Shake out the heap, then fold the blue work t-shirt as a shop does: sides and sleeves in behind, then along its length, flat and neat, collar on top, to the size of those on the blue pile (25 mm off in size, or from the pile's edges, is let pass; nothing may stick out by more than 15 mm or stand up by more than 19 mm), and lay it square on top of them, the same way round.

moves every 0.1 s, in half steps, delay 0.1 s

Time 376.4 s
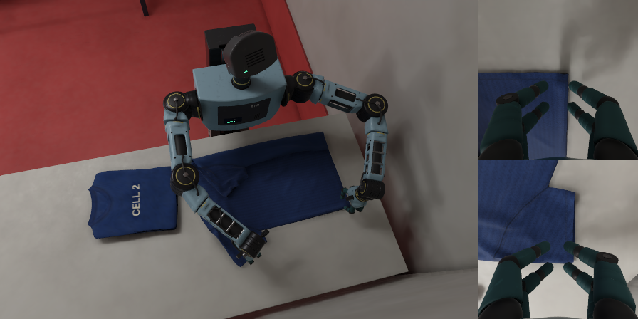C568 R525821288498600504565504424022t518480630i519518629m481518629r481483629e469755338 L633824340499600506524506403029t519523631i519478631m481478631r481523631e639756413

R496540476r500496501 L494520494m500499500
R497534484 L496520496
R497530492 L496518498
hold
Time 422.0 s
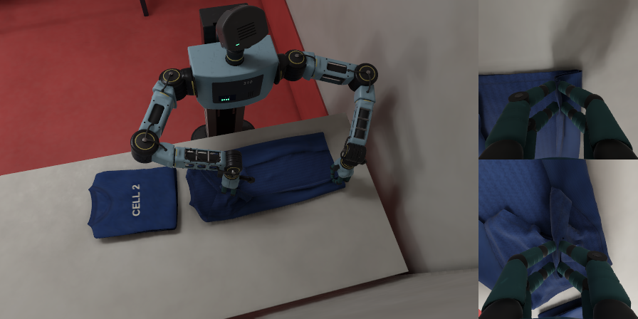C568 R508819350497599486481486403000t519491630i519507630m481504629r481488629e435749365 L625827368502600491523491403000t518506631i519490632m481495631r481511631e635757447

R490504535492502501500 L495502516490500497500
R487506539490504501500 L495502518488500497500
R487508539490504501500 L495504518488500497500
R490508537490504501500 L495504518488500497500
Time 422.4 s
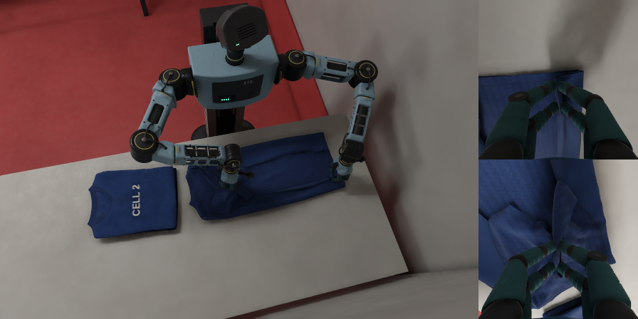C568 R507820355496598481480481404000t519491630i519507630m481504629r481488629e434749365 L625827370504599486523485404000t518506631i519490632m481495631r481511631e636757451

R490510537492502501500 L495504518488500497500
R490512537492502503500 L497504518488500497500
R490516537492502503500 L495504516488500497500
R490518535490502503500 L495504516488500497500
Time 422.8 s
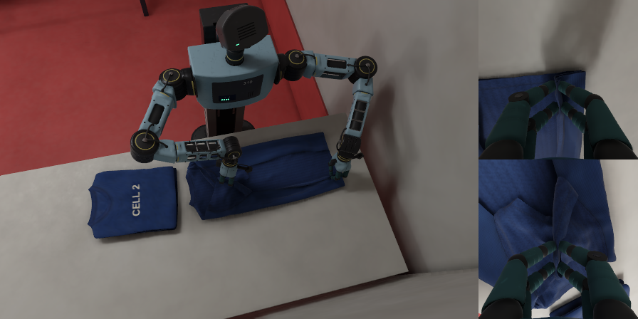C568 R505822361495597476479476405000t519491630i519507630m481504629r481488629e434749365 L625828372505598479523479405000t518506631i519490632m481495631r481511631e636757456

R492518536490502501500 L495506516488500497500
R492516534490502501500e514500495 L495506516488500497500
R492512526 Le499500520
L497500508494500500500
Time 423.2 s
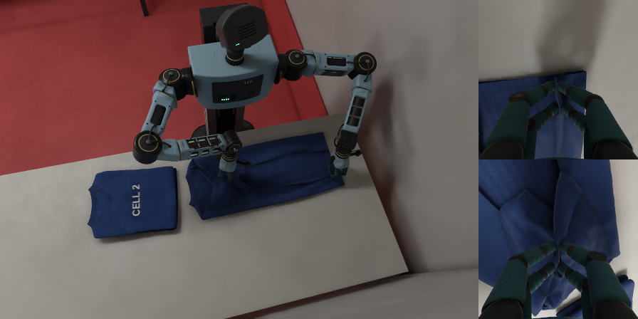C568 R504825366494596471478471407000t519491630i519507630m481504629r481488629e436750364 L624829374507596473523473407000t518506631i519490632m481495631r481511631e636757461

hold
hold
hold
hold
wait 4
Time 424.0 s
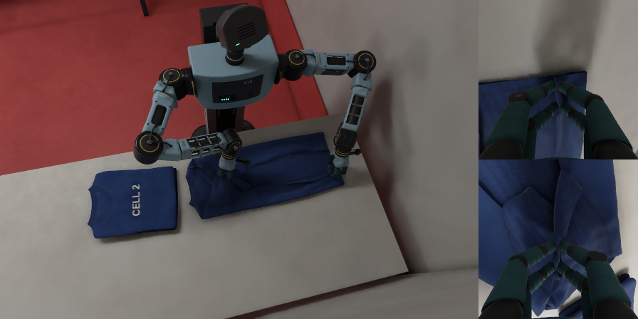C568 R504825367493595470478470407000t519491630i519507630m481504629r481488629e437751364 L624829375507596472523471407000t518506631i519490632m481495631r481511631e636757463

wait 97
R495502508498500500500 L498500506498500498500
R495506514496500502500 L495500512
R493508518 L495502516496500498500
R493508520496500502500 L497502518494500500500
R493508520 L499502518
